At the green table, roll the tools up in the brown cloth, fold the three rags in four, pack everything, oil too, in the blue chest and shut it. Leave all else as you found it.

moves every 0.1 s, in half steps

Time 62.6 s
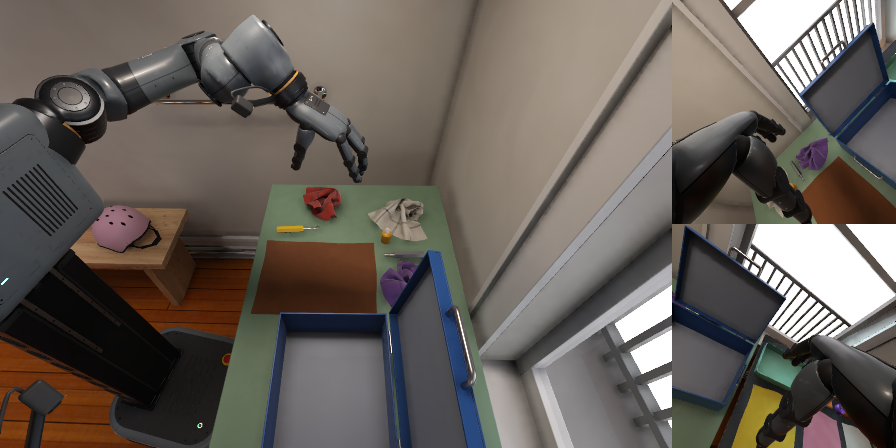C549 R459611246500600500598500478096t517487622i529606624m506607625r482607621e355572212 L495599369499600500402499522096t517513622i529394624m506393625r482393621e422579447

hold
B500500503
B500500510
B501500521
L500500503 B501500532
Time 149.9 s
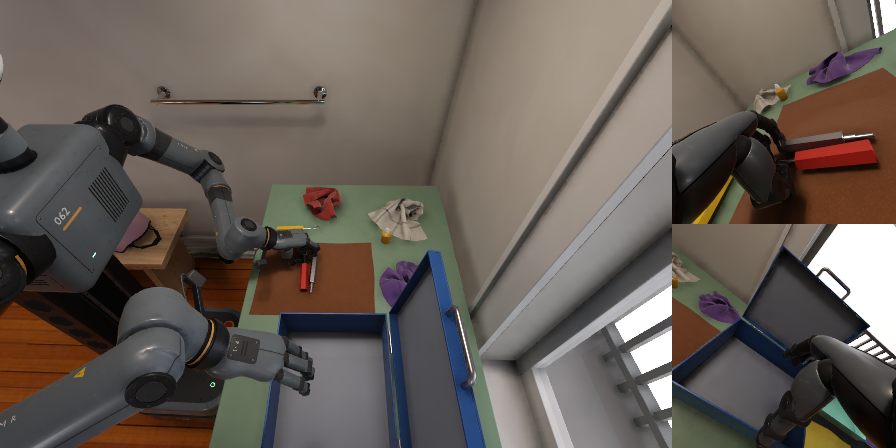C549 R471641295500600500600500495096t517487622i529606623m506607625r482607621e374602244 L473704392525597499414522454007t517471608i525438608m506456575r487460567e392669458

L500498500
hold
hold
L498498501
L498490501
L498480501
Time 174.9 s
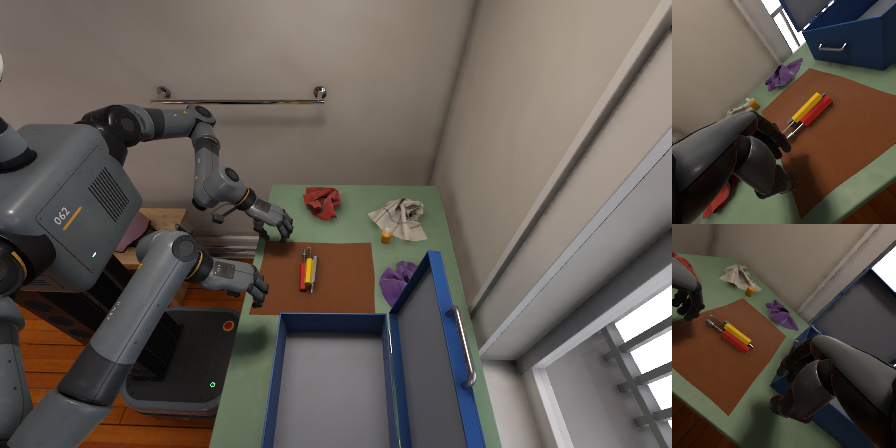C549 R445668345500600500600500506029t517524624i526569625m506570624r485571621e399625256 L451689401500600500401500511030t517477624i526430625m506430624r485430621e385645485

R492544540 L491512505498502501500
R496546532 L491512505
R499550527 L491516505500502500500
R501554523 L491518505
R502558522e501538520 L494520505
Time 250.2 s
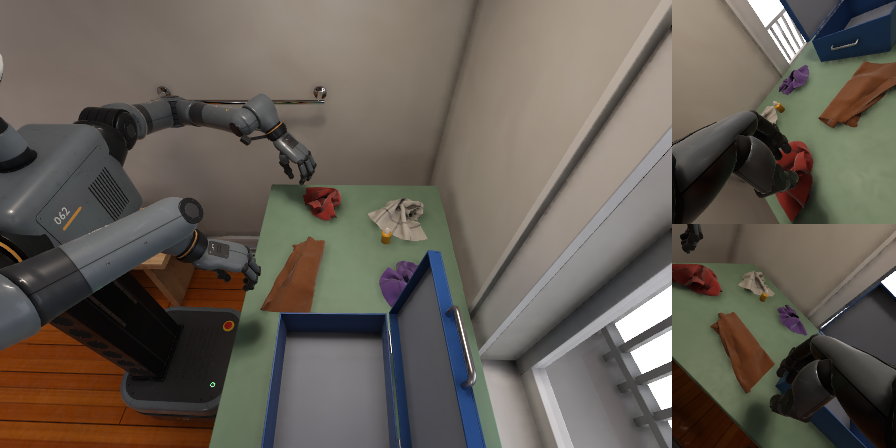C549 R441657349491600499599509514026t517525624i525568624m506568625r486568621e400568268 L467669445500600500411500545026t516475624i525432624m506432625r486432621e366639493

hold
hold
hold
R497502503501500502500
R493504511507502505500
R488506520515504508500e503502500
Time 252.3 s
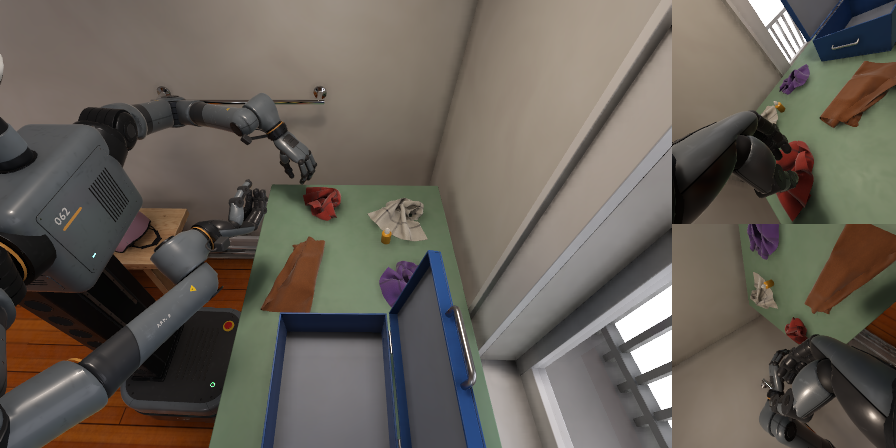C549 R454626384537457583531589532026t517525624i525568624m506568625r486568621e405597259 L467669445500600500411500545026t516475624i525432624m506432625r486432621e366639493

R619478409595582577500
R603482404601580580500
R577486415603574581500
R552494431601566577500
R528508446597560573500
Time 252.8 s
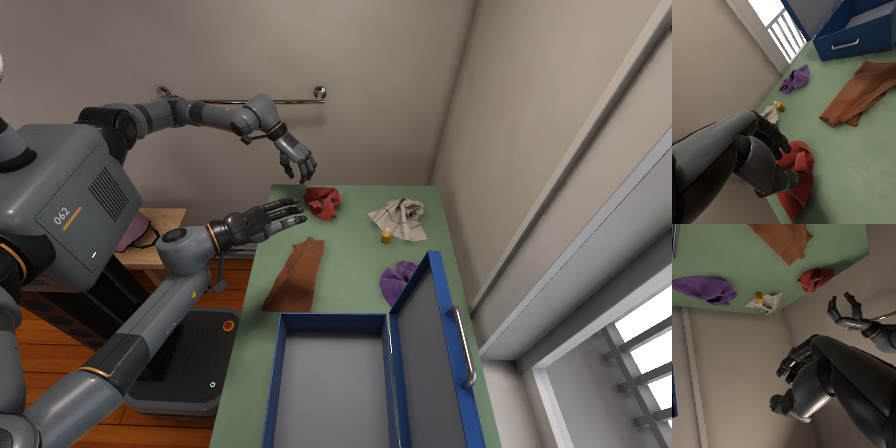C549 R478623359597474495517548586026t517525624i525568624m506568625r486568621e405610258 L467669445500600500411500545026t516475624i525432624m506432625r486432621e366639493

R512524451595560574500e517528517
R497542456594562573500e516530516
R485550460592562570500e508534509
R479554465585560562500e502542509
R477548472579558551500e497540505
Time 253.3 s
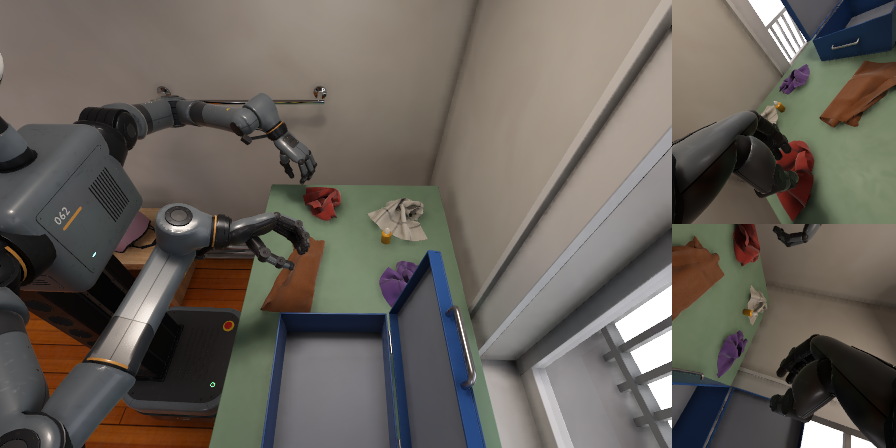C549 R475638347572556458555493583026t517525624i525568624m506568625r486568621e407619261 L467669445500600500411500545026t516475624i525432624m506432625r486432621e366639493

R475544476571558545500e494538502
R476538478564556540500e491534502
R477534482558554535500e491534502
R477530485551552533500e493530504
R477526485543548530500
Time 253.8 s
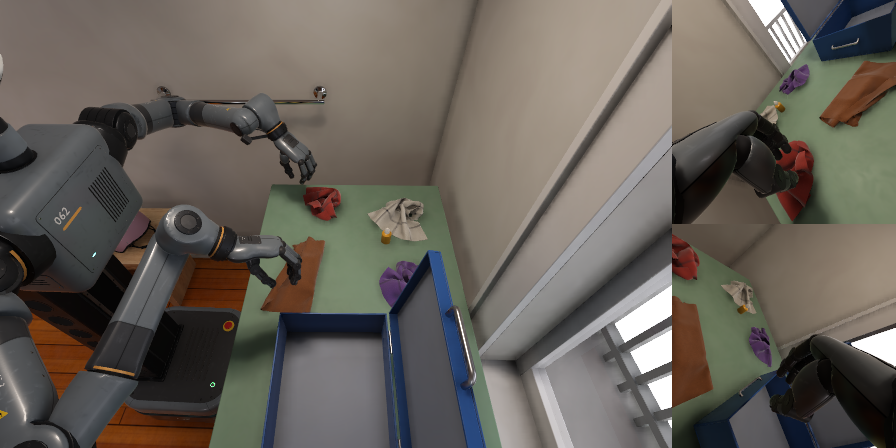C549 R467649343527593475591484537026t517525624i525568624m506568625r486568621e404628261 L467669445500600500411500545026t516475624i525432624m506432625r486432621e366639493

R480520488537542526500
R481518490532538523500
R484514490525534518500e493516501
R485512492520530515500e494510499
R489508493516524513500
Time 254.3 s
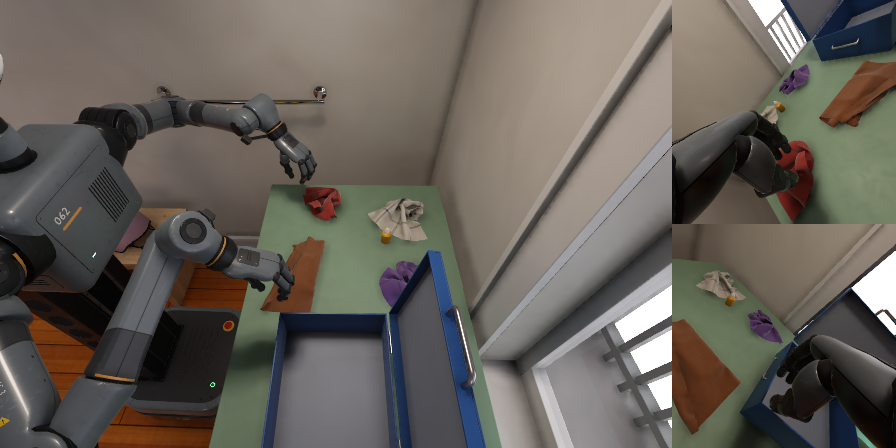C549 R462654341504600496600496503026t517525624i525568624m506568625r486568621e402634261 L467669445500600500411500545026t516475624i525432624m506432625r486432621e366639493

R492506496510516509500
R495504497505510506500
R497502500503504503500
hold
R500500500
hold
Rt500499500i500501500m500501500r500501500
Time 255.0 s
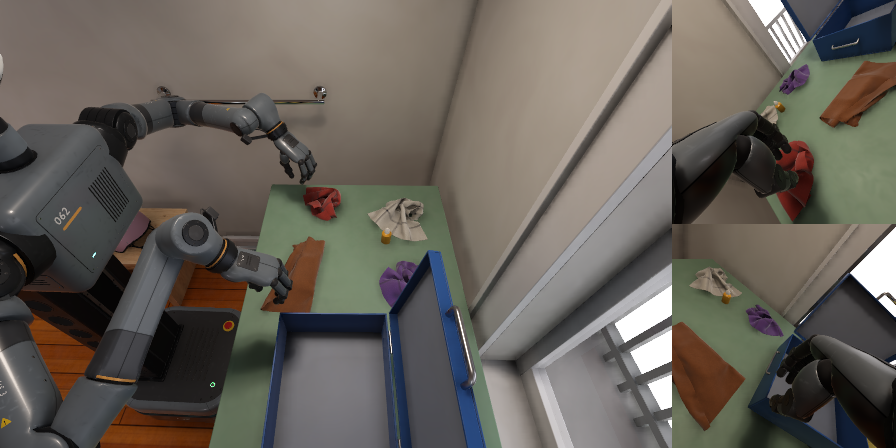C549 R461654340500600500600500497026t517525624i525568624m506568625r486568621e401635262 L467669445500600500411500545026t516475624i525432624m506432625r486432621e366639493

R500502503t500494500i501507500m500506500r499506500
R502506509t500488500i501512500m500512500r499512500
R507514518500502500500t500484500i501515500m500516500r499516500
R510522528t500482500i502516500m500517500r499515500
R514530535500504500500t500485500i501514500m500514500r499514500
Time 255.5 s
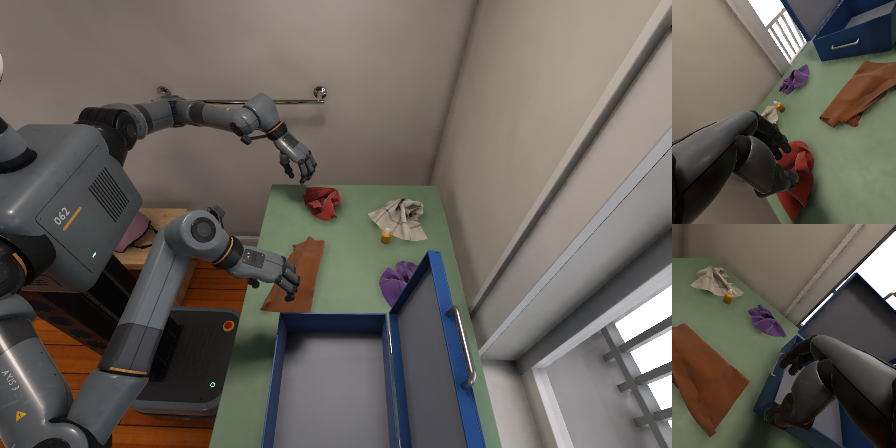C549 R463658345500600500600500496065t517506624i527588625m506588625r484587621e404637265 L467669445500600500411500545026t516475624i525432624m506432625r486432621e366639493

R516536541
R514538545500504500500
R514540545500504500500
R514542545502504499500
R516540544500504497500
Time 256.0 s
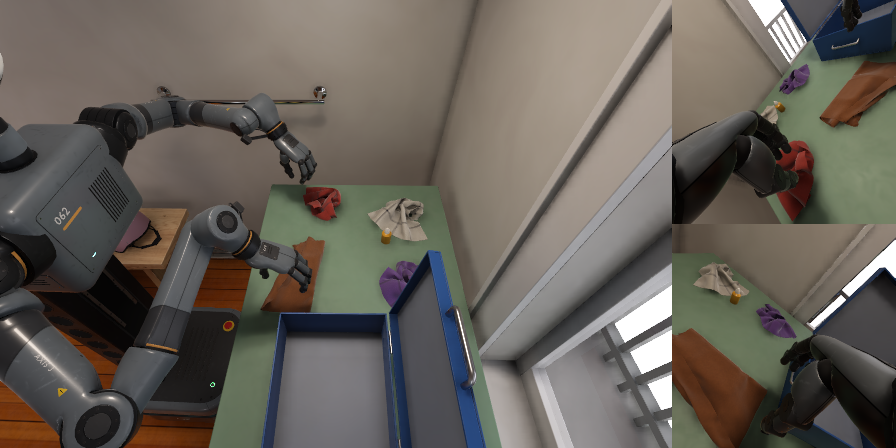C549 R467669357500600500600500492078t517499624i528594625m506594625r483594621e410642275 L467669445500600500411500545026t516475624i525432624m506432625r486432621e366639493

R515540543499504498500
R515542543500504500500
R516542541502504499500e515510537
R516542541502504499500
R515542540500504500500
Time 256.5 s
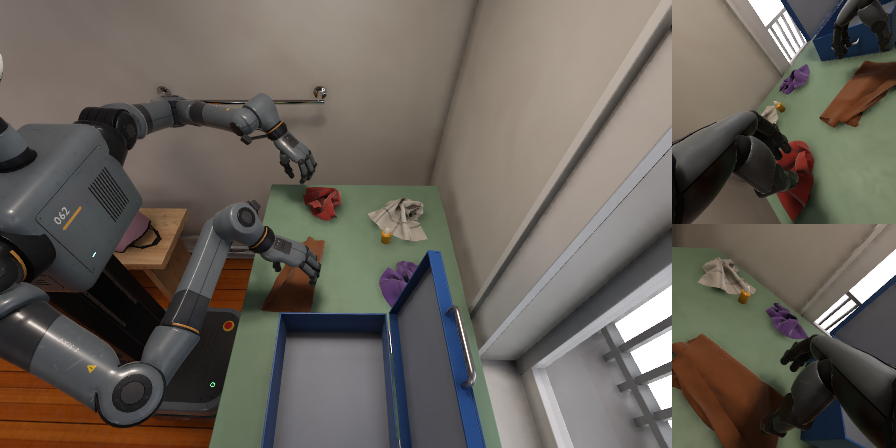C549 R471680368500600500599500488078t517499624i528594625m506594625r483594621e415646286 L467669445500600500411500545026t516475624i525432624m506432625r486432621e366639493

R512544539500504500500
R514542538
R512536534502502499500
R508528525502504499500
R504518515
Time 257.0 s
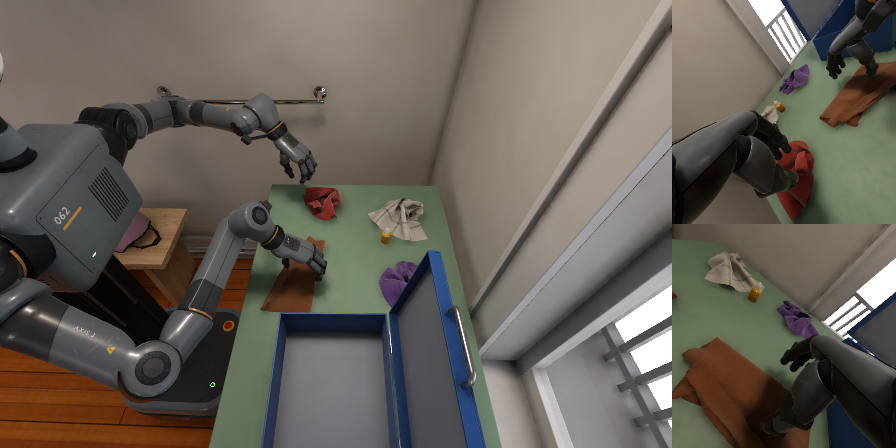C549 R474690377500600500599500484078t517499624i528594625m506594625r483594621e416649295 L467669445500600500411500545026t516475624i525432624m506432625r486432621e366639493

R501510507
R500504503
hold
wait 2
R502502499
R502506499
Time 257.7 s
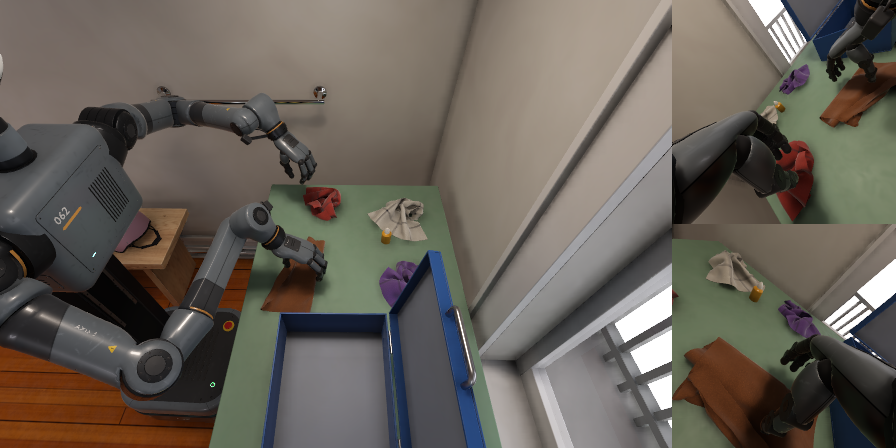C549 R475691377500600500599500484078t517499624i528594625m506594625r483594621e416650296 L467669445500600500411500545026t516475624i525432624m506432625r486432621e366639493

R500508500
R498510501
R500510500
R500510500
R500512500
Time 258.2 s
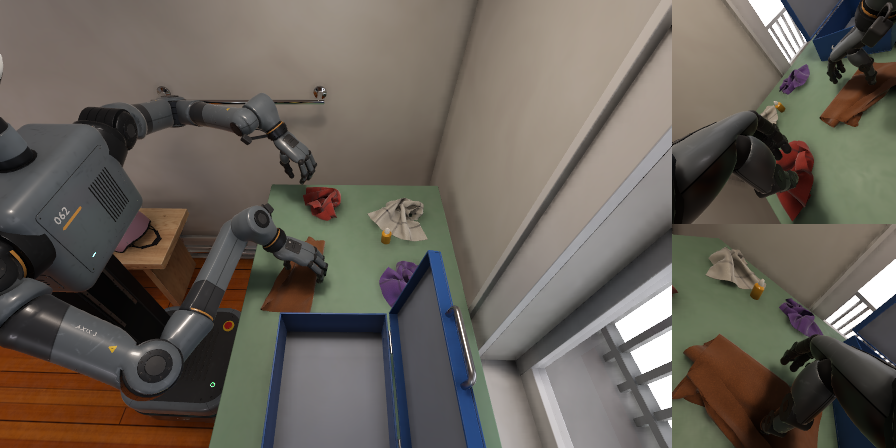C549 R475693377500600500599500485078t517499624i528594625m506594625r483594621e416651297 L467669445500600500411500545026t516475624i525432624m506432625r486432621e366639493

R500512500498500501500
R500512500
R500512500e502496499
R499512498
R500510497
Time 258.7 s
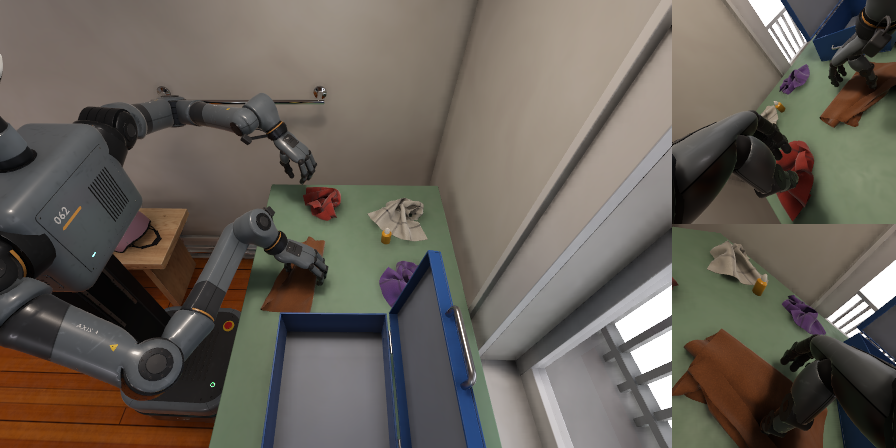C549 R475697377500600500599500485078t517499624i528594625m506594625r483594621e416651297 L467669445500600500411500545026t516475624i525432624m506432625r486432621e366638493

R502510499
R500512500
R500512500
R500512500
R500510500
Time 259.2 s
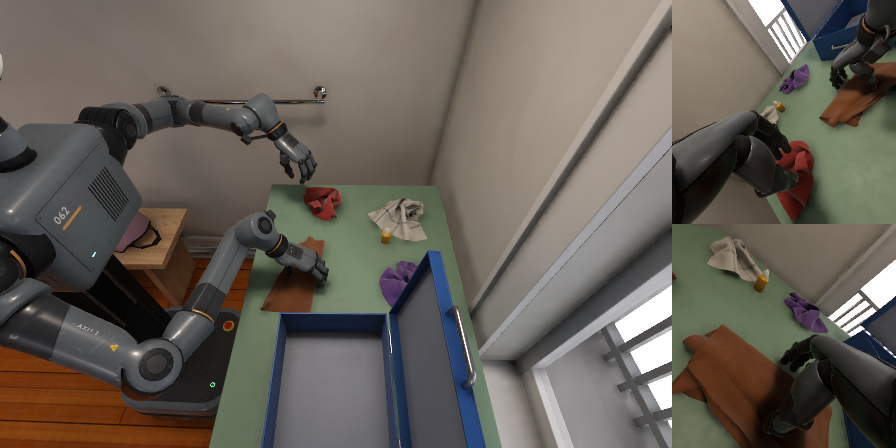C549 R475700377500600500599500484078t517499624i528594625m506594625r483594621e415652297 L467669445500600500411500545026t516475624i525432624m506432625r486432621e366639493

R500510500
R500508500
hold
hold
Rt500501500i500498500m500499500
Rt500506500i499493500m500493500r500495500
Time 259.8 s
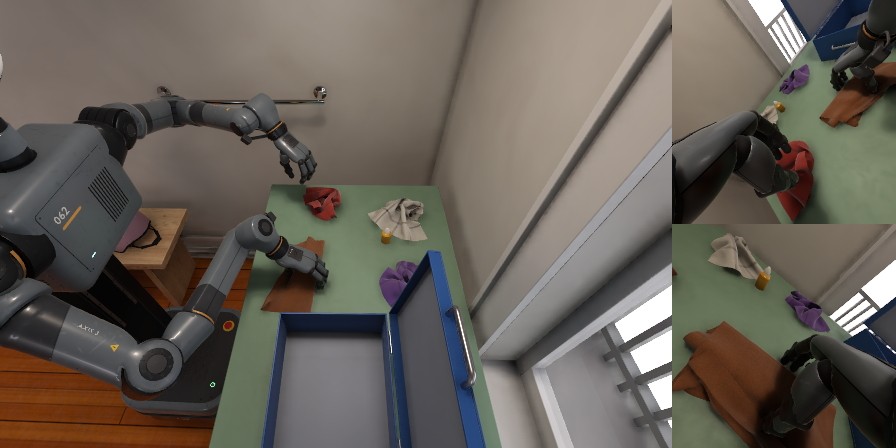C549 R475701377500600500599500485077t517499624i528593625m506594625r483594621e415652297 L467669445500600500411500545026t516475624i525432624m506432625r486432621e366639493

Rt500512500i499488500m500488500r501489500
Rt500512500i499488500m500488500r501489500
Rt500511500i499488500m500488500r501489500
Rt500499500i499492500m500492500r501492500
Rt501506500i500497500m500499499r500496500
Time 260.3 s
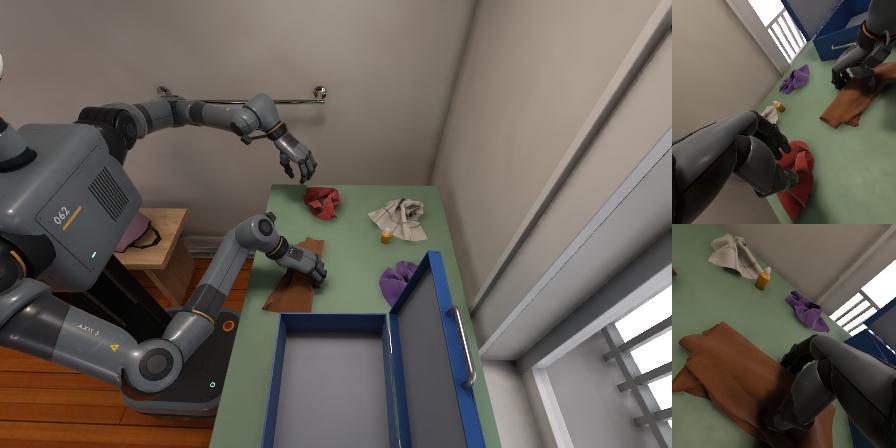C549 R475701377500600500599500484059t516505624i527581625m506581625r485579621e415652297 L467669445500600500411500545026t516475624i525432624m506432625r486432621e366639493

Rt501513500i500496500m500498499r500498499
Rt501518499i500494499m500498499
R497500500
Rr500498500
Rm500495499
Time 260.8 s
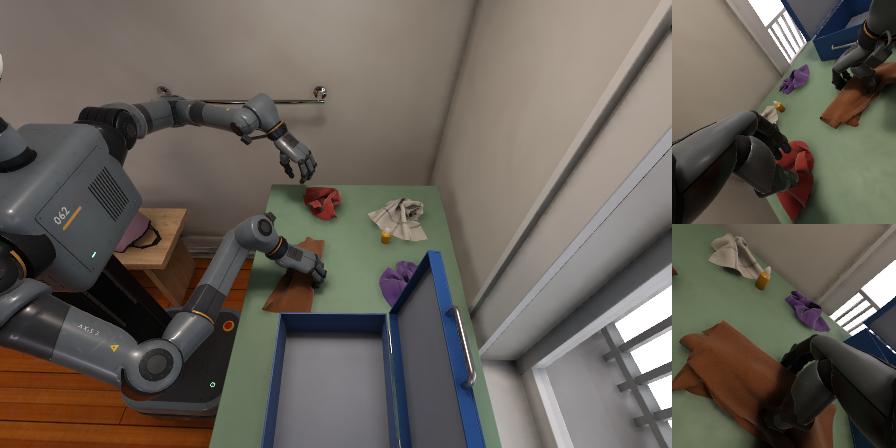C549 R475701377500600500599500485059t517507623i527582625m506583624r485579621e415652297 L467669445500600500411500545026t516475624i525432624m506432625r486432621e366639493

hold
R497500500r500497500
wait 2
R498500501
hold
R497500500
R497500500
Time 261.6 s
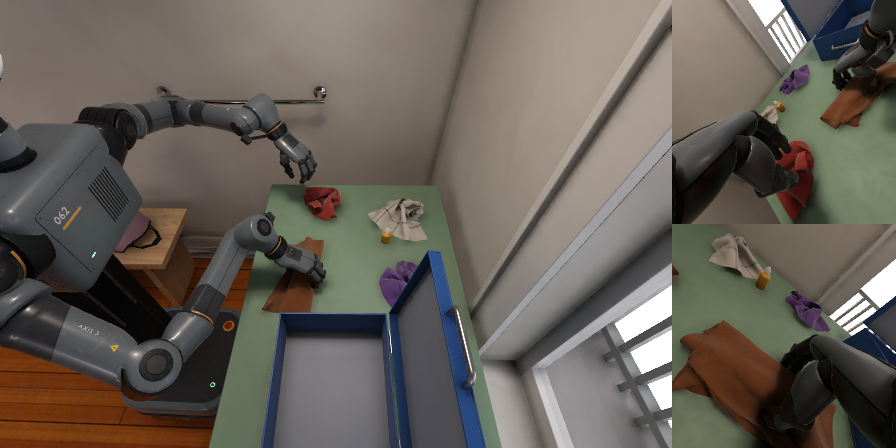C549 R474701377500600500599500484059t517507623i527582625m506583624r485579621e415653297 L467669445500600500411500545026t516475624i525432624m506432625r486432621e366639493

R497500500
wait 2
Rt501516499i499491499
Rt501521498i499489499m500494499
hold
Rm500493499
R498496501t501521498i499488499
R498492501
R500488500
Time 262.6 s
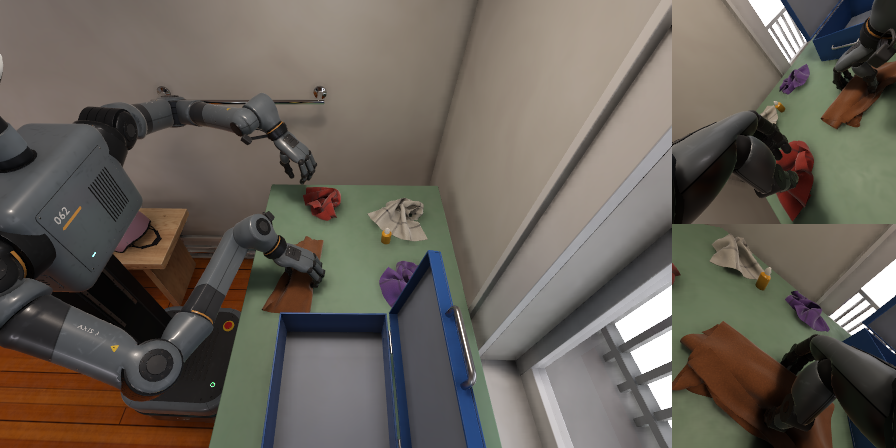C549 R474701378500600500599500485058t517507623i527582625m506583624r485579621e415653297 L467669445500600500411500545026t516475624i525432624m506432625r486432621e366639493

R502486499
R500486500
R500484500
R500484500
R500486500
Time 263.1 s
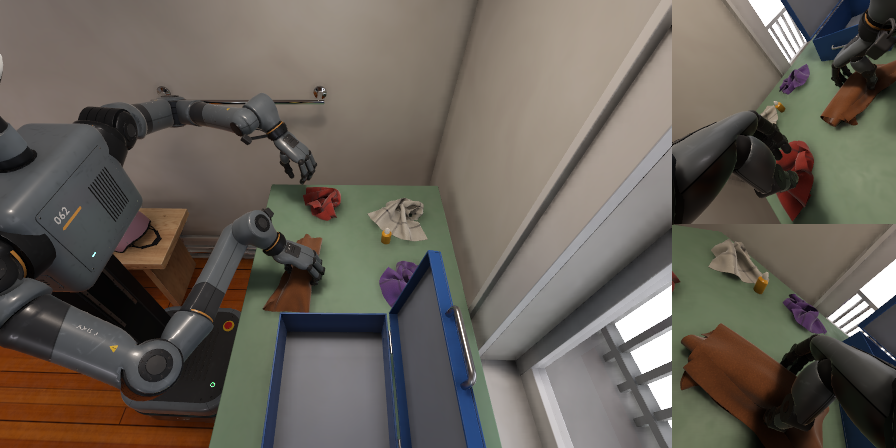C549 R474697378500600499599500485058t517507623i527582625m506583624r485579621e415652297 L467669445500600500411500545026t516475624i525432624m506432625r486432621e366639493

R500486500
R500486500
R500486500
R499490498
R499492498
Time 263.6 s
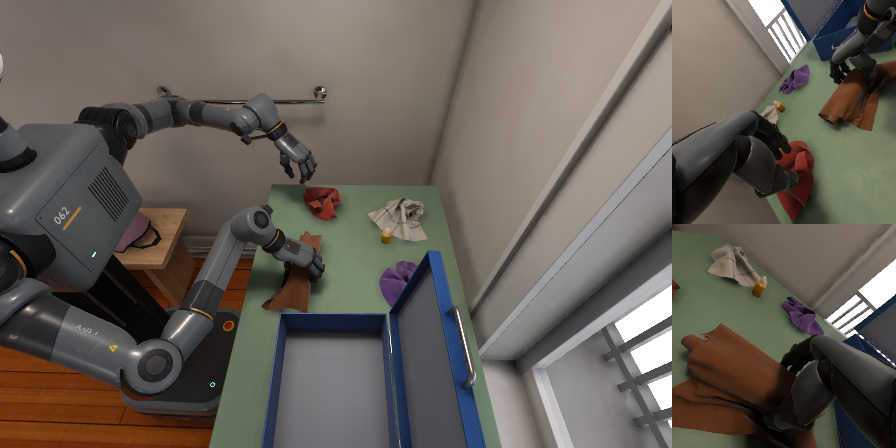C549 R474694377500600500599500484058t517507623i527582625m506583624r485579621e416651297 L467669445500600500411500545026t516475624i525432624m506432625r486432621e366639493

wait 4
R500498500
hold
hold
R500494500
R502490499
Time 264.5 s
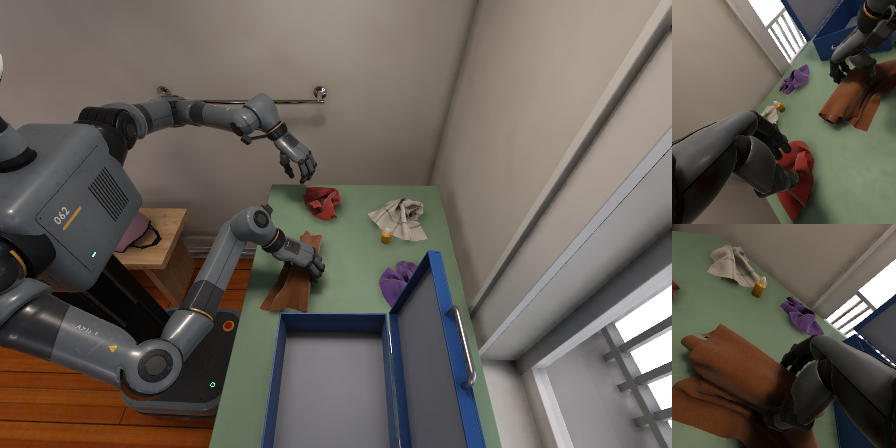C549 R474694377500600500599500484058t517507623i527582625m506583624r485579621e416651297 L467669445500600500411500545026t516475624i525432624m506432625r486432621e366639493

R502484496502498499500
R502480493e507488489
R502474493
R503472495
R503472495
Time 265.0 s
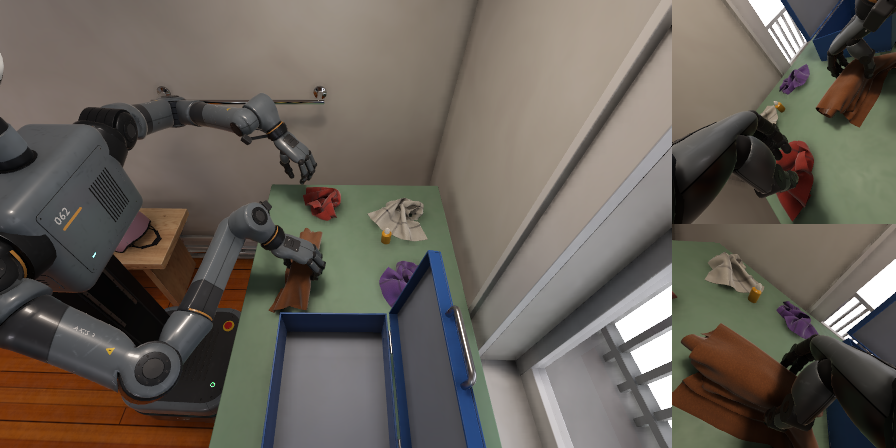C549 R475688376500600500599500485058t517507623i527582625m506583624r485579621e417649295 L467669445500600500411500545026t516475624i525432624m506432625r486432621e366639493

R504472492500498500500
R504470492
R503472495
R505472493500498500500
R505470493
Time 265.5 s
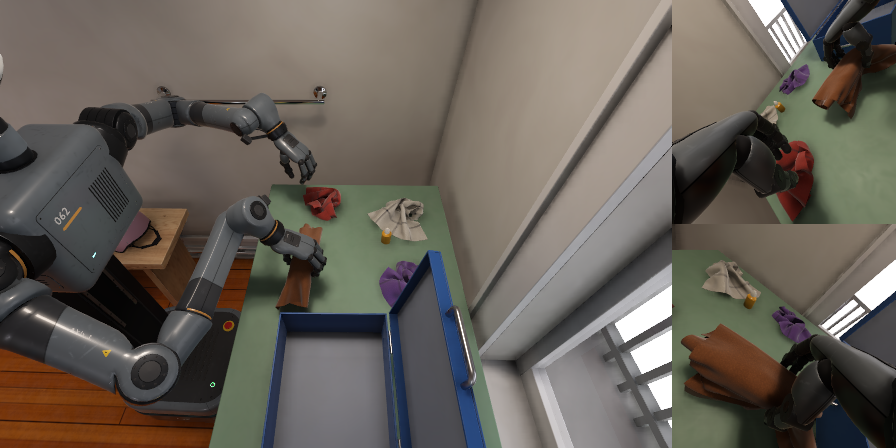C549 R476681374500600500599500487058t517507623i527582625m506583624r485579621e418646293 L467669445500600500411500545026t516475624i525432624m506432625r486432621e366639493

R504470492
R502472493
R503474495501498502500
R503478495
R502482496
